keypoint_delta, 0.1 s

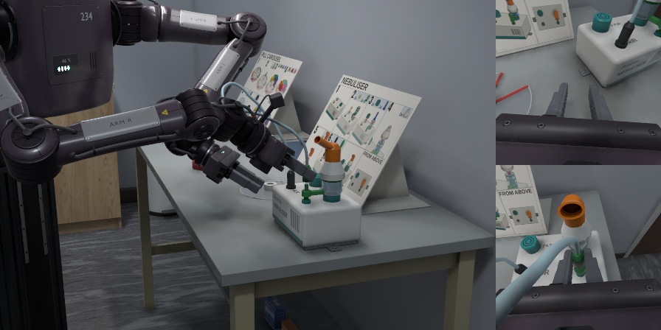R 115 364 1250, 78 58 23, 28 1 -96, 16. L 15 449 1443, 84 50 -22, -26 0 -97, 31. Base. Camera 1312, 0 27 96, 100 1 0

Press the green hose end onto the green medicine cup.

R500500500502500493498500506 L500500500 B500500500
